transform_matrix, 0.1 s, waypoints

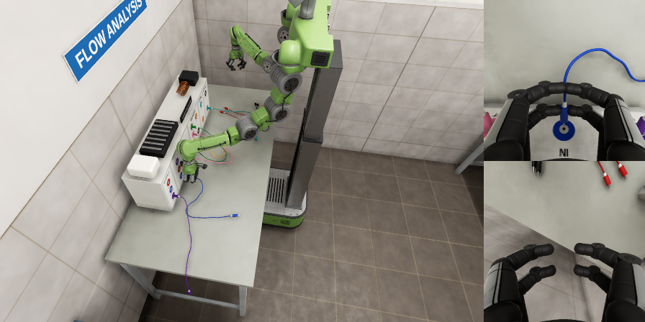R 421 -412 199, 0 0 -100, 84 54 0, 27, tips 18 -22 130, 18 22 130, -18 21 130, -18 -21 130. L 506 439 53, 3 -1 -100, -1 100 -1, 0, tips 18 5 130, 18 -4 131, -18 -11 129, -18 11 129. Base. Camera 90 1252 1284, 11 -62 -78, -98 -18 0
right matrix: -0.538 0.843 0.003 0.421 0.843 0.538 0.000 -0.412 -0.002 0.002 -1.000 0.199; gripper: 0.027; thumb: 0.018 -0.022 0.130; index: 0.018 0.022 0.130; middle: -0.018 0.021 0.130; ring: -0.018 -0.021 0.130
left matrix: -0.999 -0.007 0.032 0.506 -0.008 1.000 -0.007 0.439 -0.032 -0.007 -0.999 0.053; gripper: 0.000; thumb: 0.018 0.005 0.130; index: 0.018 -0.004 0.131; middle: -0.018 -0.011 0.129; ring: -0.018 0.011 0.129
base: 0.000 0.000 0.000

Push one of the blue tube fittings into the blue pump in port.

right matrix: -0.541 0.841 0.003 0.421 0.841 0.541 0.000 -0.411 -0.002 0.002 -1.000 0.200; thumb: 0.018 -0.021 0.130; index: 0.018 0.021 0.130; middle: -0.018 0.022 0.130; ring: -0.018 -0.021 0.131
left matrix: -0.999 0.001 0.049 0.515 0.001 1.000 -0.002 0.440 -0.049 -0.002 -0.999 0.053; thumb: 0.018 -0.020 0.105; index: 0.018 0.033 0.089; middle: -0.018 0.025 0.095; ring: -0.018 -0.025 0.095
